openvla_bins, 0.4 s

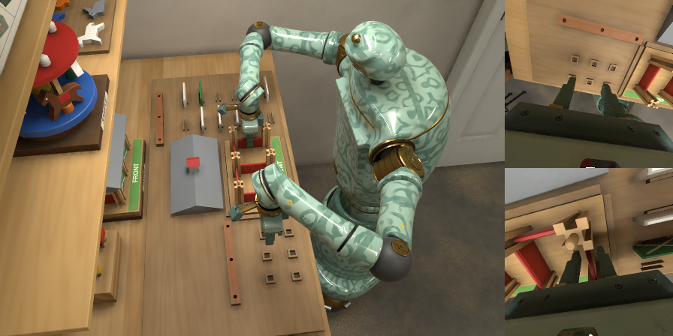R -11 -96 1475, 0 61 79, -11 -79 60, 30. L 40 161 1116, 0 61 80, -11 -79 60, 46. Base. Camera 1193, 0 -60 -80

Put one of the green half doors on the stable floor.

128 112 109 128 119 115 69 128 128 128 128 128 128 108 128 128 128
